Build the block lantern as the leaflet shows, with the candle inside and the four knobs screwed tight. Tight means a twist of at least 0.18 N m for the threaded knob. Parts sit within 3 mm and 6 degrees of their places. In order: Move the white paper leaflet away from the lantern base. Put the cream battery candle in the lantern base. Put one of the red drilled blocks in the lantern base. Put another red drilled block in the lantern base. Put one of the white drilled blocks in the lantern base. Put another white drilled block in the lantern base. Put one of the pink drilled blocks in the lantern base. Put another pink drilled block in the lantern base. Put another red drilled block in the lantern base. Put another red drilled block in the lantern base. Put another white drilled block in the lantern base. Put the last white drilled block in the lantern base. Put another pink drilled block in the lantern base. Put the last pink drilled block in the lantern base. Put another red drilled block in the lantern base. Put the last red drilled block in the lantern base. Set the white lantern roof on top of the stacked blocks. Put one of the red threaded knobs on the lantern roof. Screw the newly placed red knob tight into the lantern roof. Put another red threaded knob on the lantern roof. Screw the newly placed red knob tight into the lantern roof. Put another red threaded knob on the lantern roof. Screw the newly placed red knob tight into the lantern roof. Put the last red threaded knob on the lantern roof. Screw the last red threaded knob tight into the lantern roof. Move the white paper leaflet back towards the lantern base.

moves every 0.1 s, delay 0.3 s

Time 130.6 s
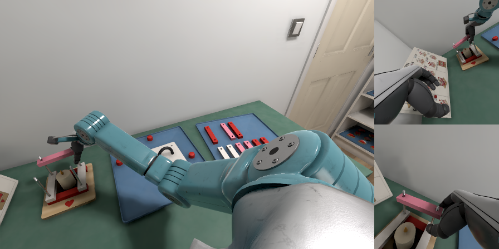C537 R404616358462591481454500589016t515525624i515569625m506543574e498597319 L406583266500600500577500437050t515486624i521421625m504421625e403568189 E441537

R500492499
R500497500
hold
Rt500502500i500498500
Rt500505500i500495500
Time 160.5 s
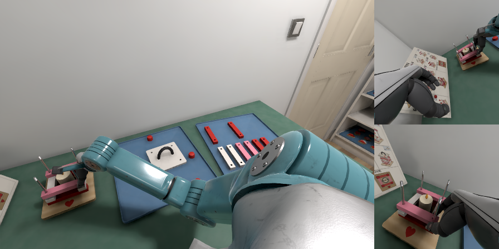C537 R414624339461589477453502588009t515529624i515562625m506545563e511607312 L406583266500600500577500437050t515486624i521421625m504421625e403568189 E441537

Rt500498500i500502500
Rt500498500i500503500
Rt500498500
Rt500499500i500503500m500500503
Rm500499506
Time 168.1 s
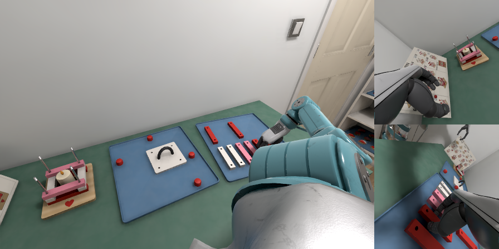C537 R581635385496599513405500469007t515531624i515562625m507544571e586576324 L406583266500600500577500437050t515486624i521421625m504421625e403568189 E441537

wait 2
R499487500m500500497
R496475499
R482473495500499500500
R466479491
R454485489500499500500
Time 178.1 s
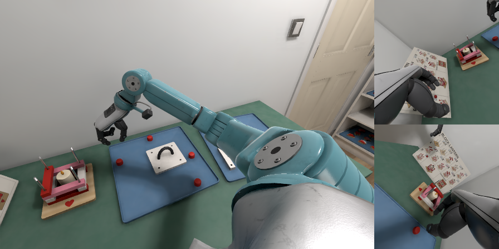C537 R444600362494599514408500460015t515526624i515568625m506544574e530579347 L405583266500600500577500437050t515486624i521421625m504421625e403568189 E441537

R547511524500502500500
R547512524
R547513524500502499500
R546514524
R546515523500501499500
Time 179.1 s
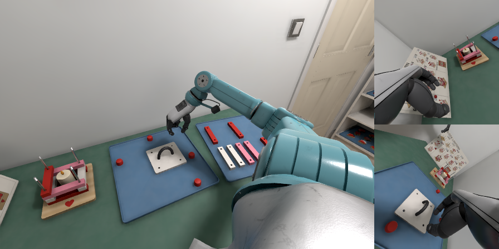C537 R494612388495599514406500466015t515526624i515568625m506544574e566573342 L405583266500600500577500437050t515486624i521421625m504421625e403568189 E441537

R545517523500502499500
R543517522
R536514519500501499500
R526509514500501499500
R513505507
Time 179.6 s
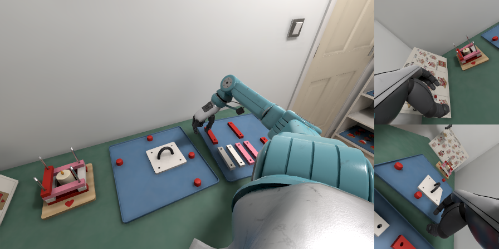C537 R518621401495599513405499468015t515526624i515568625m506544574e568573341 L405583266500600500577500437050t515486624i521421625m504421625e403568189 E441537

hold
hold
hold
hold
R500507502
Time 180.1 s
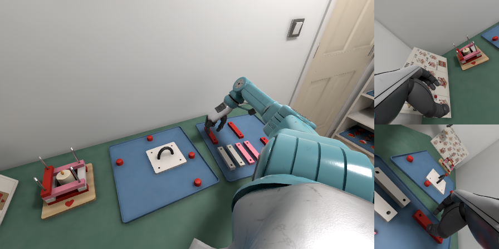C537 R530625407495599513405500469015t515526624i515568625m506544574e566571343 L405583266500600500577500437050t515486624i521421625m504421625e403568189 E441537

R499514504500501500500
R499517503
R499516502
R500514501
R500511500
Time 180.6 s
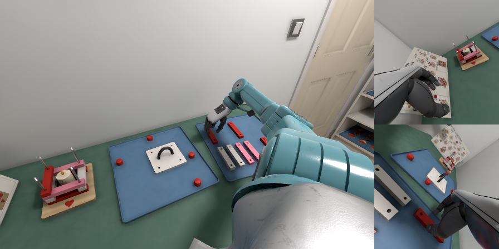C537 R529628408496599513405500470015t515526624i515568625m506544574e564572344 L405583266500600500577500437050t515486624i521421625m504421625e403568189 E441537

R500507500
hold
hold
Rt501502500i500497500
Rt500505500i500495500
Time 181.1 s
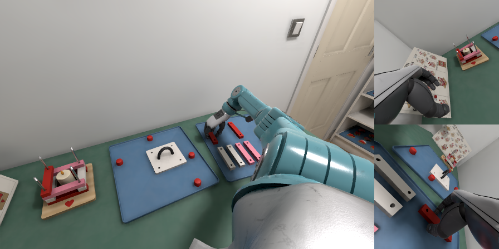C537 R529635408496599513405500470015t515526624i515568625m506544574e560574344 L405583266500600500577500437050t515486624i521421625m504421625e403568189 E441537

Ri500495500
Rt500504500i500494500
Rt500504500i500494500
Rt501504499i501494498m500500499
Rt501510497i502489496m500500497
Rt502515495i503485494
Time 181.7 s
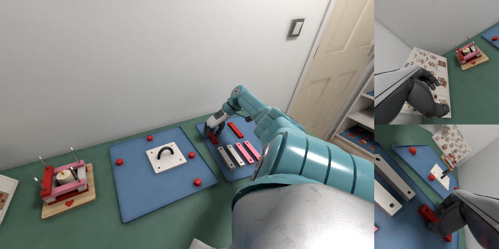C537 R529635408496599513405500470010t515529624i515565626m506544574e560574344 L405583266500600500577500437050t515486624i521421625m504421625e403568189 E441537

Rt501515495m500500497
Rt501516495m500500497
Rm500500497
Rm500500497
hold
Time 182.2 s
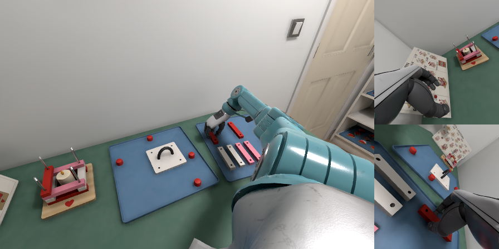C537 R529635408496599513405500470008t515530624i516562625m507544572e560574344 L405583266500600500577500437050t515486624i521421625m504421625e403568189 E441537

Rm500500497
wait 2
R499488500m500500497
R497476498
R485471492e520493494
R471474485500499500500t502515496m500501498
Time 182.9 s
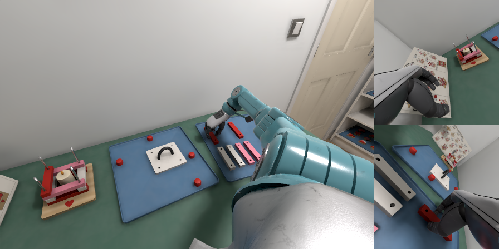C537 R529635408496599513405500470007t515531624i516562625m507544566e560574344 L405583266500600500577500437050t515486624i521421625m504421625e403568189 E441537

R460480479500498500500
R455484477501498501500
R453486475500498501500
R453486475500497501500
R453487476500497501500
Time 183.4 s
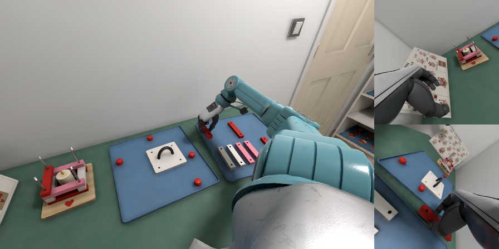C537 R518622402497599514405501469008t515531624i516562625m507545563e568572342 L406583266500600500577500437050t515486624i521421625m504421625e403568189 E441537

R453487476500498501500
R453487476500498501500
R452487476500497501500
R452487476500497501500
R452487476500498501500
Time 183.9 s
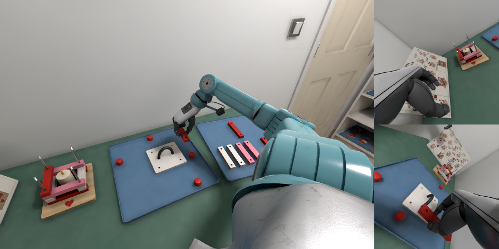C537 R496616390496599514406501465008t515531624i516562625m507545562e565573342 L406583266500600499577500437050t515486624i521421625m504421625e403568189 E441537

R453487476500498501500
R453487476501498501500
R453488476501497501500
R452489476500497501500
R452489475500498501500
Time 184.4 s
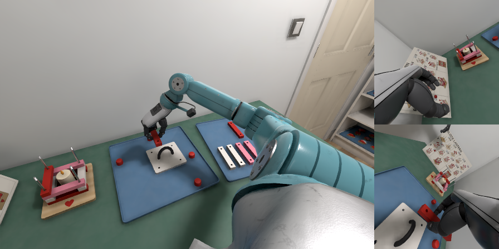C537 R471609377495599514408501462008t515531624i516562625m507545562e552574347 L406583266500600499577500437050t515486624i521421625m504421625e403568189 E441537

R453489475500498501500
R454488476500498501500t503515495
R453489476500498501500
R455492477501498500500
R458494478501498500500
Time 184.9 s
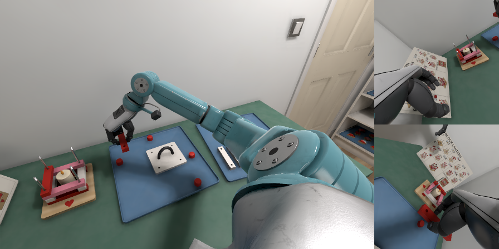C537 R444602362494599515410500457008t515531624i516562625m507545562e530578347 L406583266500600499577500437050t515486624i521421625m504421625e403568189 E441537

R462497480
R465501481
R470503484
R477503488
R487502494
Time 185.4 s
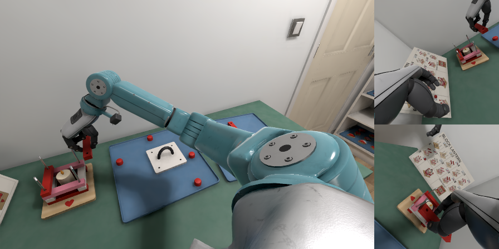C537 R421598350493599515411501454008t516531624i516562625m507545562e508577343 L406583266500600499577500437050t515486624i521421625m504421625e403568189 E441537

R496500498
hold
hold
hold
hold
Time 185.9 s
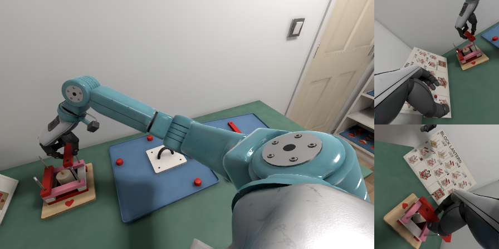C537 R411599345493599515411501454008t516531624i516562625m507545562e499576339 L406583266500600500577500437050t515486624i521421625m504421625e403568189 E441537

hold
R499504500500499500500
R499507501500498500500
R499508500
R499507500500499500500
R500506500
R500505500
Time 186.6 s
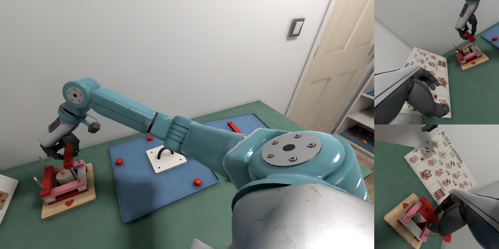C537 R411601345493599515412501453008t516531624i516562625m507545562e500576339 L406583266500600500577500437050t515486624i521421625m504421625e403568189 E441537

R500503500
hold
hold
hold
hold
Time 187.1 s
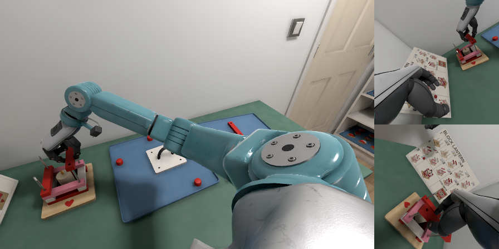C537 R410604345493599515412501452008t516531624i516562625m507545562e500577339 L406583266500600500577500437050t515486624i521421625m504421625e403568189 E441537

R500510500
R500520500
R500526500t500515496
R500525500
R500525500
R500522500
R500517500
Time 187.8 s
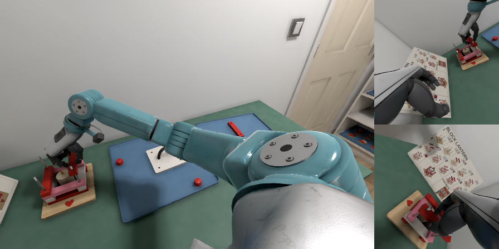C537 R410610345492599515412501452008t516531624i516562625m507545562e501580337 L406583266500600500577500437050t515486624i521421625m504421625e403568189 E441537

R500510500t501512496i501489497
R500505500t500504499i500496499
Rt500499500i500501500
Rt500498500
Rt500498500i500502500
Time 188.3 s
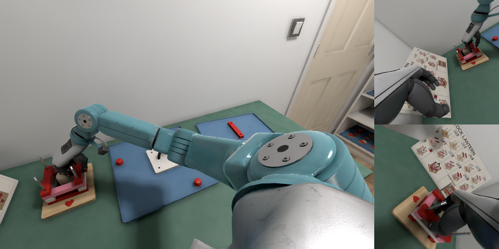C537 R410620345493599515412501452008t516531624i516562625m507545562e502584335 L406583266500600500577500437050t515486624i521421625m504421625e403568189 E441537

Rt500498500i500502500
Rt500498500i500502500
hold
hold
hold
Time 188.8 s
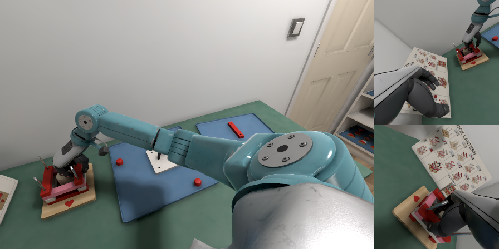C537 R410621345492599515412501452012t516528624i516565625m507545562e502584335 L406583266500600500577500437050t515486624i521421625m504421625e403568189 E441537

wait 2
R500487500
R500473500
R500461500t500499500m500499504
R502458500i500501500m500498507
R509460502m500498508
R518468504499501499500m500499507
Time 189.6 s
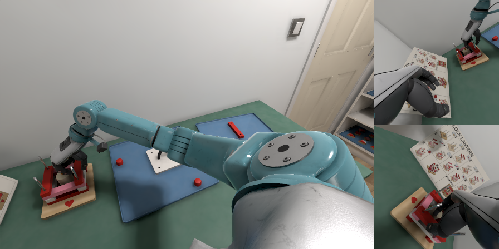C537 R410616345492599515412500452014t516527624i516566625m507545562e501582336 L406583266500600500577500437050t515486624i521421625m504421625e403568189 E441537

R533485508498502499500i499501500m500500502
R545502511498502499500m500500502
R551510513498502499500m499500502
R551511513498502499500
R551511512498502499500
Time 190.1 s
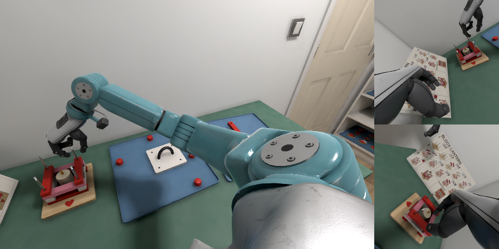C537 R418598347493599514411500454014t516526624i516568625m507543571e506577342 L406583266500600500577500437050t515486624i521421625m504421625e403568189 E441537

R551511512498501499500m500501501
R552511512498501499500m500501501
R551511512498502498500
R551512512497502498500
R551512513497502499500
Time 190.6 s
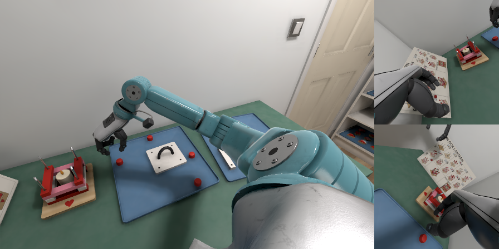C537 R445604353494599512410500457015t516526624i515568625m506543573e533580346 L406583266500600500577500437050t515486624i521421625m504421625e403568189 E441537

R551511513498502499500
R551511512498502499500e542490486
R551512511498502499500e535501480
R551513512498502498500e530509477
R552514512498502498500
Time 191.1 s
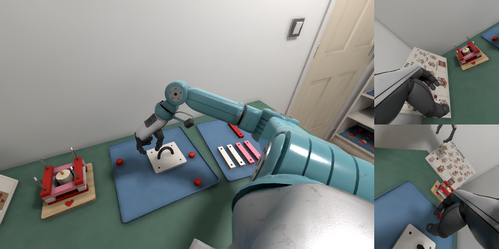C537 R472609360496600508408500460015t516526624i515568625m506543574e561573344 L406583266500600500577500437050t515486624i521421625m504421625e403568189 E441537

R552514512498502498500
R552514512498502498500
R552514512498502498500
R552514512498502498500
R551514511498502498500
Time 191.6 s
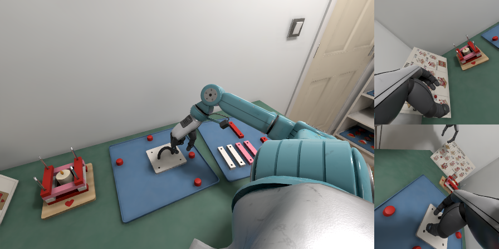C537 R499616367497600505407499463015t516526624i515568625m506543574e576577333 L406583266500600500577500437050t515486624i521421625m504421625e403568189 E441537

R551514511498503499500
R549514511498503499500
R540512509498502498500
R529510505498501498500
R515506502
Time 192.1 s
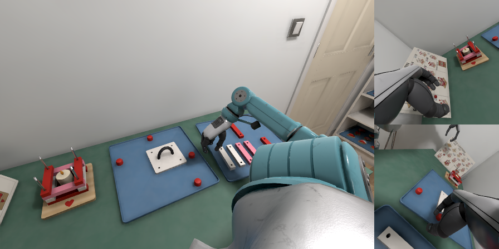C537 R526622374498600502406499467015t516526624i515568625m506543574e584580323 L406583266500600500577500437050t515486624i521421625m504421625e403568189 E441537

hold
R501500500
R500500500
hold
hold
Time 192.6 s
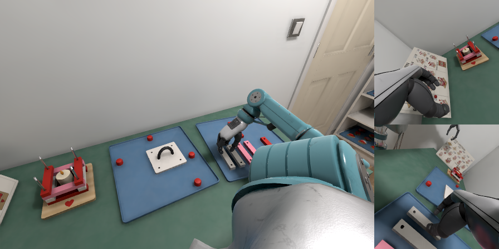C537 R539626376500600500405500469015t516526624i515568625m506543574e585580322 L406583266500600500577500437050t515486624i521421625m504421625e403568189 E441537

R500510500
R501520500
R501522499
R500517500
R500510500
hold
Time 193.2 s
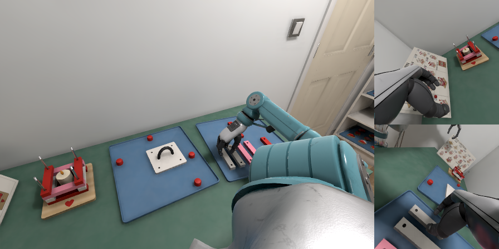C537 R539630376500600500405500469015t516526624i515568625m506543574e585581322 L406583266500600500577500437050t515486624i521421625m504421625e403568189 E441537

hold
Rt499502500i500497500
Rt499505500i500495500
hold
Rt500504500i500495500
Rt500499500
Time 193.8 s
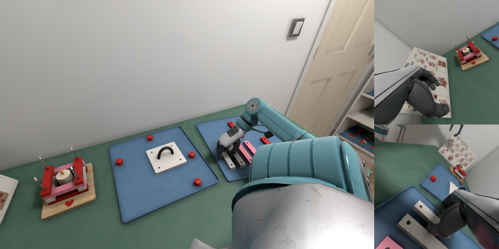C537 R540634376500600500405500469015t516526624i515568625m506543574e584582321 L406583266500600500577500437050t515486624i521421625m504421625e403568189 E441537

Rt501505498i501494498
Rt501511497i502489497m500500497
Rt502517495i503486495
Rm500500497
Ri502486495m500500497
Rm500500497
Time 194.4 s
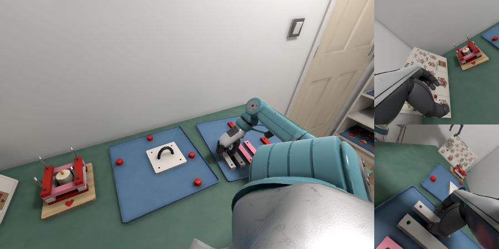C537 R540634376500600500405500469009t515529624i515563625m506543574e584582321 L406583266500600500577500437050t515486624i521421625m504421625e403568189 E441537

Rm500500497
Rm500500497
hold
Rm500500497
hold
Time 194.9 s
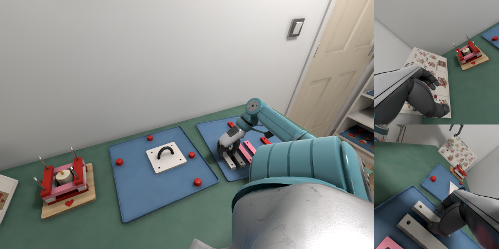C537 R540634376500600500405500469007t515531624i516562625m506544568e584582321 L406583266500600500577500437050t515486624i521421625m504421625e403568189 E441537

Rm500500497
R500498500
R499487500
R496476499500501500500m500501499
R483471497500505500500e505493500
R469471495500510500500
R457475494500514500500
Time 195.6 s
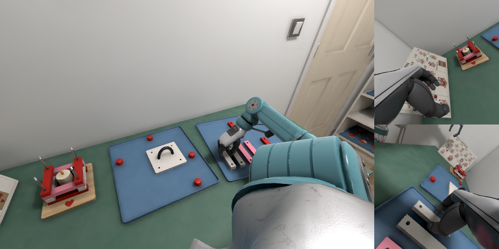C537 R540634376500600500405500469007t515531624i516562625m506544564e584582321 L406583266500600500577500437050t515486624i521421625m504421625e403568189 E441537

R451479493499515500500
R448480493499515501500
R448480493500516501500
R448480492500516501500
R448481492500516501500
